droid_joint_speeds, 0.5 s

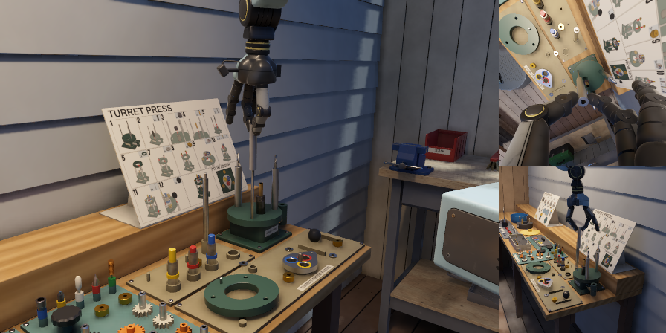R joints -19 44 -23 79 19 55 -2, 864 61 327, 9 -1 -100, 99 -10 9, 12, tips 0 -19 175, 30 95 176, 0 16 178, -30 95 176. Torso joints 696. Camera -99 604 488, 85 -47 -24, -48 -88 2

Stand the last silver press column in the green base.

[0.02, 0.17, 0.04, 0.07, 0.09, -0.23, -0.06, 1.00, 0.000, 0.000, 0.000, 0.000, 0.000, 0.000, 0.000, 0.000, 0.000, 0.000, 0.000, 0.000, 0.000]
